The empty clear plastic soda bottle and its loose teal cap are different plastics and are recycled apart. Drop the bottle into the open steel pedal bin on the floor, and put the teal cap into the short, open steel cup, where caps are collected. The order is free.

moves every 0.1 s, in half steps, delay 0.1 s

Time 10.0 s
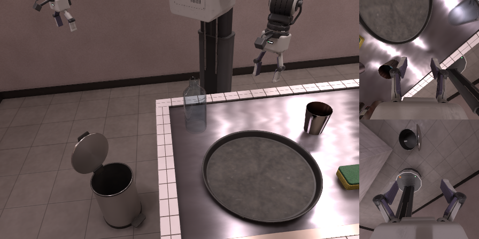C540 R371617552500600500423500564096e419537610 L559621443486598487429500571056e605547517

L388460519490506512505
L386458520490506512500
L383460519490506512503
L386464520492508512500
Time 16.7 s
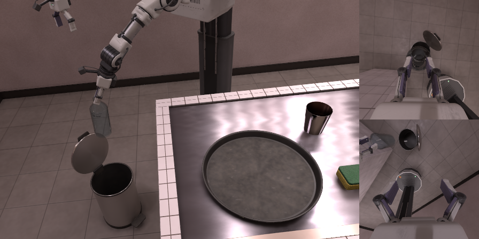C540 R370617552500600500423500564096e419537610 L400676499451587498487495599033e484588538

L465554543499504515500
L476540533499504513500
L490520519499502509500
hold
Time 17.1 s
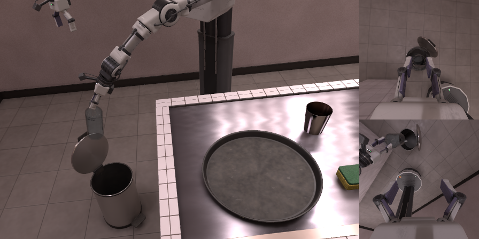C540 R370617552500600500423500564096e419537610 L391688508443582500491494599033e482603542

hold
hold
hold
hold
L511498500
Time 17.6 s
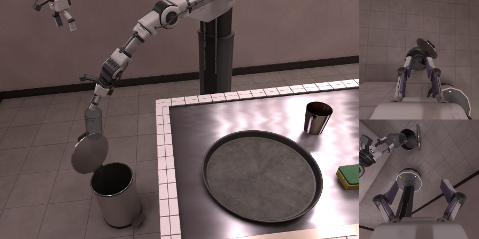C540 R370617552500600500423500564096e419537610 L391689508442581500492494599033e482604542

L513498499
hold
hold
hold
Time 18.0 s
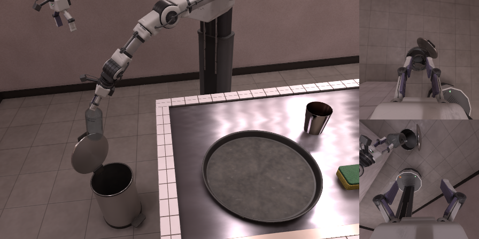C540 R370617552500600500423500564096e419537610 L392689508442581500492494599033e482604542

hold
R504502500 L508500503
R504508500e495522493 L507506502e504524499
R504518500e495532493 L507516502e504532499
R503526501e496540495 L505524502e502540499
R503532501e496546495 L505530502e502544499
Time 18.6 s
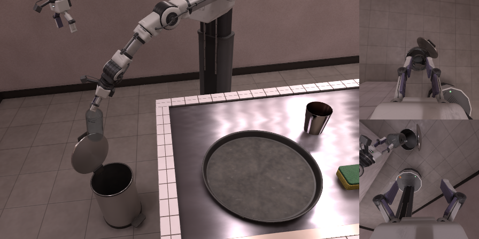C540 R370620552500600500423500564096e419540610 L392692508442581500492494599033e483607542

R503538503e496552495 L506536504e502552499
R505544502e495556493 L506542504e504558499
R504550500e493558494 L505548502e504568499
R504550500e493558492 L505548502e506568498
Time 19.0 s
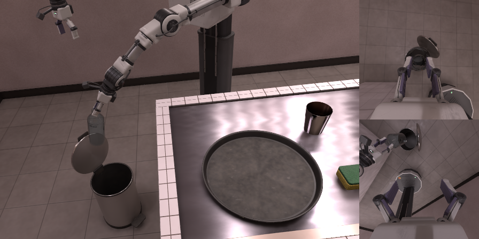C540 R370627552500600500423500564096e419547610 L392699508442581500492494599033e483614542

R503546501e493556494 L507544502e504560499
R503540501e496554495 L507536502e504552499
R503538503e496554495 L507536502e504552499
R505540502e496554495 L505538502e504556499
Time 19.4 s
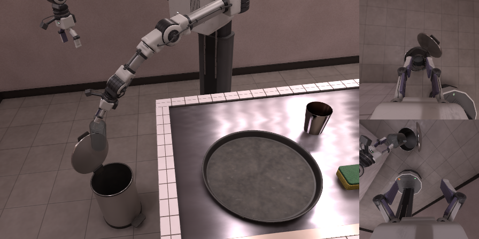C540 R370637552500600500423500564096e419556609 L392709508442581500492494599033e483624542

R504542500e495556493 L505540502e504558499
R504544500e495556493 L505542502e504558499
R503542501e496556495 L506540504e502554499
R503542501e496556495 L505540502e502554499
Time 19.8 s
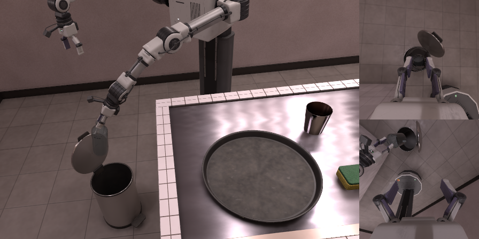C540 R370645552500600500423500564096e419565609 L392718508442581500492494599033e483633542

R503544501e495558493 L505542502e504558499
R504544500e495558493 L507542502e504558499
R504542500e496554495 L507538502e504554499
R503540501e496552495 L505536502e502552499
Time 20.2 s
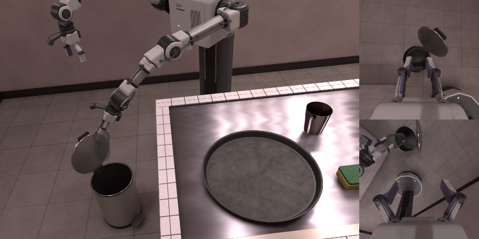C540 R370656552500600500423500564096e419576609 L392728508442581500492494599033e483644542

R503540503e496552495 L506538504e502554499
R503540501e496554495 L506540504e502554499
R503540501e496554495 L505538502e502554499
R504540500e496554495 L505538502e502554499
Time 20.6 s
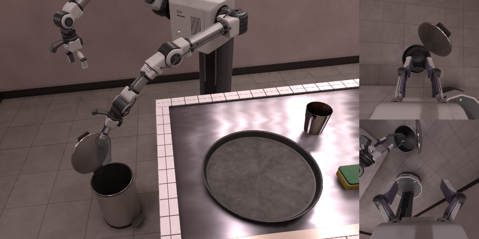C540 R370663552500600500423500564096e419582609 L392736508442581500492494599033e483651542

R504540500e496552495 L505538502e502552499
R504540500e496554495 L505538502e502552499
R503544501e496556495 L505542502e504556499
R503542501e496556495 L505540502e504556499
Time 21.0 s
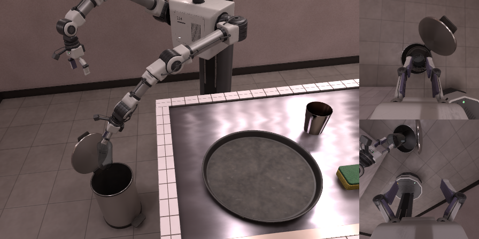C540 R370672552500600500423500564096e419591609 L392744508442581500492494599033e483659542

R503542501e496554495 L505540502e502554499
R503542501e496554495 L505538502e504554499
R503540503e496552495 L505538502e504552499
R503540501e496552495 L505540502e504554499
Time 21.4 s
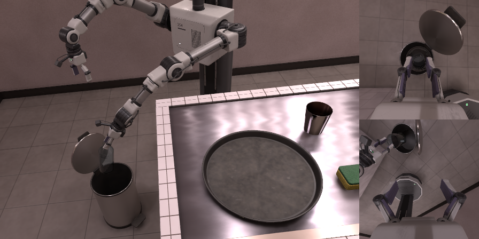C540 R370681552500600500423500564096e419600609 L392753508442581500492494599033e483668542

R503538501e496552495 L505538502e502552499
R503540501e496552495 L505536502e502550499
R503540501e496552495 L505536502e502550499
R503540501e496552495 L505538502e502552499
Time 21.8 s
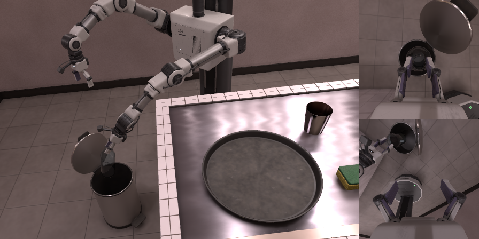C540 R370689552500600500423500564096e419608609 L392762508442581500492494599033e483677542

R503540501e496552495 L505540502e504554499
R504538500e496552495 L505536502e502550499
R504538500e496552495 L504536500e502550499
R503540501e496552495 L504538500e502552499
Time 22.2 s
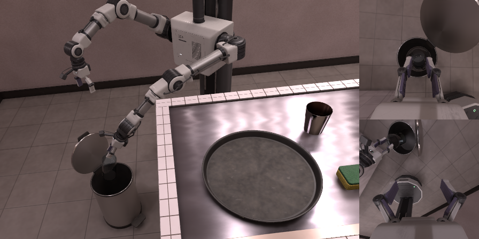C540 R370698552500600500423500564096e419617609 L392770508442581500492494599033e483685542

R503542501e496554495 L505540502e502554499
R503540501e496552495 L505538502e502550499
R503534501e497550497 L505532502e501544497
R503526501e497546499 L505526502e499536498
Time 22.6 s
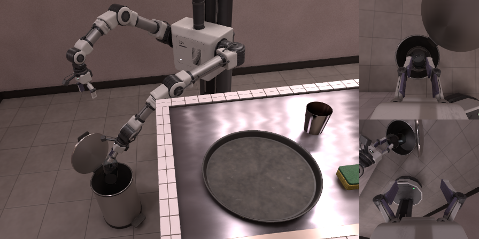C540 R370706552500600500423500564096e419625609 L392778508442581500492494599033e483693542

R503518501e497538497 L503516503e499528498
R503512501e497526497 L503510503e500522500
hold
hold
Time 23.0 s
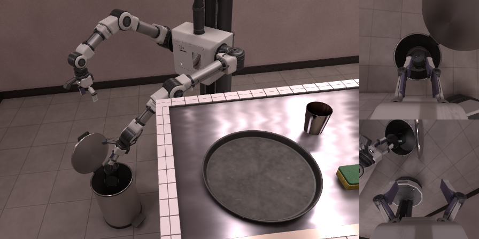C540 R370710552500600500423500564096e419631610 L392783508442581500492494599033e482698542

hold
L504500500500500500528
hold
hold
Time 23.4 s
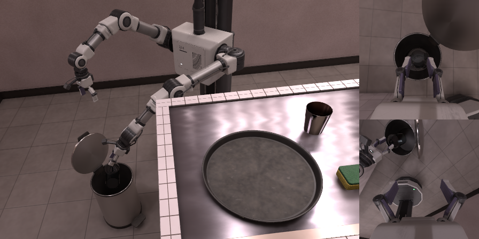C540 R370711552500600500423500564096e419631610 L392783508442581500492494599048e483698542

L505498502501500502500
L507488502501500502504
L508470499
L511446496500500500506
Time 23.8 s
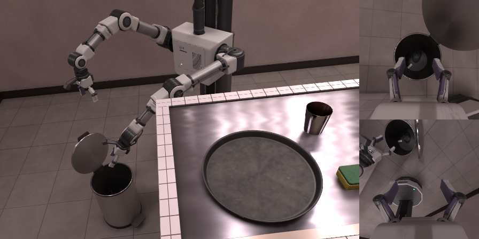C540 R370711552500600500423500564096e419631610 L392781508441581500492493599065e482695541

L515424494
L517412494500500500505
L516408492
L514418492502500499503
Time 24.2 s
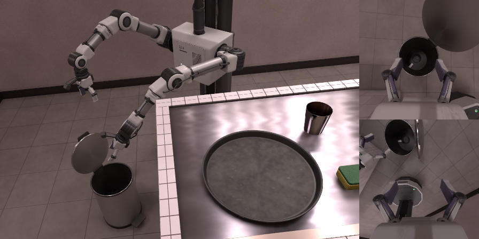C540 R370711552500600500423500564096e419631610 L394765506441581500491494599077e482677542

L512434493
L511456496
L506476500500502500500
hold
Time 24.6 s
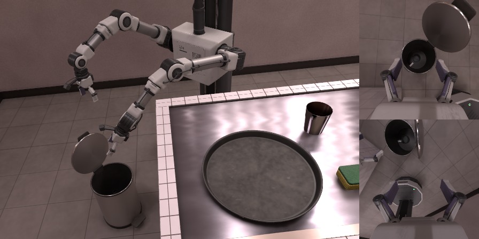C540 R370711552500600500423500564096e419631610 L396756505441581501492493599080e483669542

hold
hold
hold
hold
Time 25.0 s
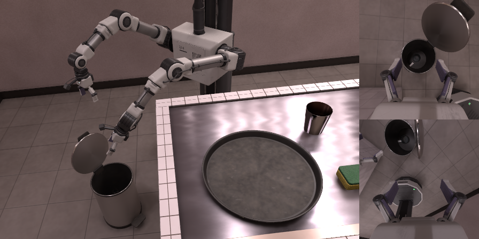C540 R370711552500600500423500564096e419631610 L396756505441581501492493599080e483669542

L503498501
L500500500
hold
L503498501
hold
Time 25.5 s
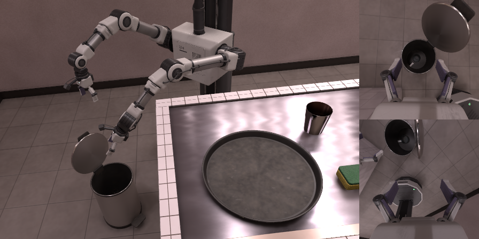C540 R370711552500600500423500564096e419631610 L395756505441581501492493599080e483670542

hold
hold
hold
hold
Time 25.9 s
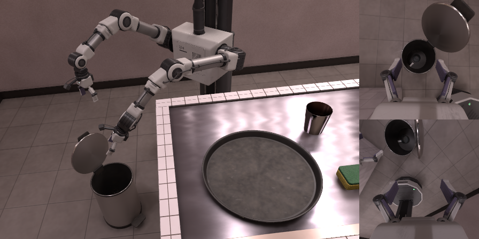C540 R370711552500600500423500564096e419631610 L395756505441581501492493599080e483670542

hold
hold
hold
hold
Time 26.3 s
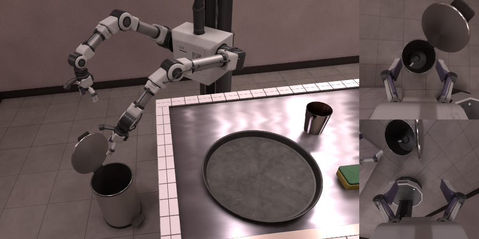C540 R370711552500600500423500564096e419631610 L395756505441581501492493599080e483670542

hold
hold
hold
hold
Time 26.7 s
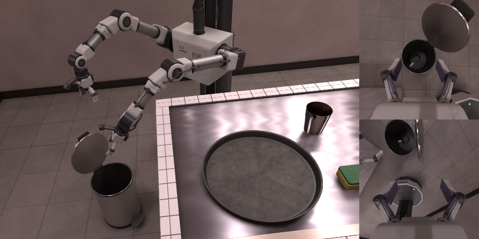C540 R370711552500600500423500564096e419631610 L395756505441581501492493599080e483670542

done
